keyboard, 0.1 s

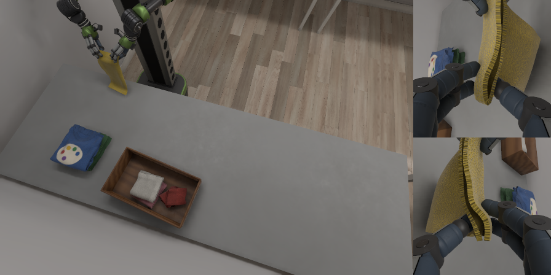R -580 841 785, 32 54 -78, -18 -78 -61, 1, tips 0 -9 147, 12 7 148, -12 10 148. L -488 841 757, -69 53 -48, 18 78 60, 2, tips 0 8 147, 12 -10 148, -12 -12 148. Base. Camera 1835, 1 94 34, 100 -1 0

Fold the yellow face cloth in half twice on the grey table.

R> r7 x1 L> r7 x2
